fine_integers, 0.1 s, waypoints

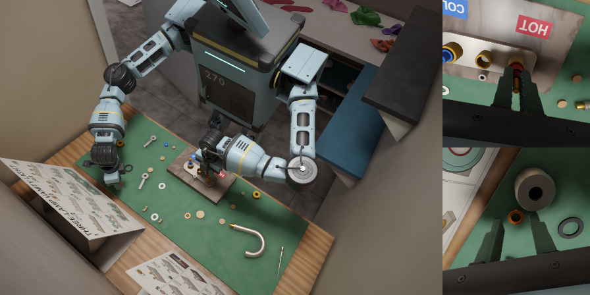R 572 -180 39, 1 0 -100, -67 -74 -1, 36. L 344 114 109, 1 0 -100, 1 100 0, 11. Base. Camera 805 412 1058, -51 -28 -81, -57 82 7
57248,-18006,3949,-29245,11314,-61,3583,34409,11407,10944,124,31328,-10,1082,0,0,0

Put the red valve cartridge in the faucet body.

57230,-17999,3977,-29341,11062,-46,3583,34411,11411,9940,-13,31417,-10,0,0,36,2
